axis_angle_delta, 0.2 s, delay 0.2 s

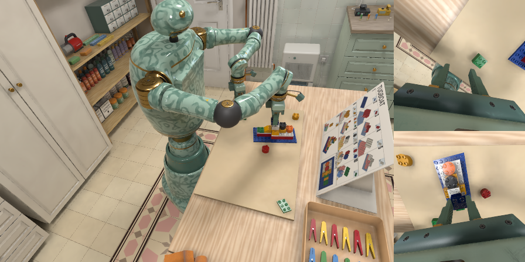R 513 -30 122, 0 0 -100, 22 -97 0, 30. L 311 121 86, 0 -1 -100, 48 -88 1, 46. Base. Camera 559 -859 834, -34 65 -68, 93 36 -13

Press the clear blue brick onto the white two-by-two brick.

right position: 0.5 1.3 -0.8; rotation: 0.64 -0.44 -0.63 0.6; gripper: 0.0
left position: 0.0 0.0 0.0
base: 0.0 0.0 0.0
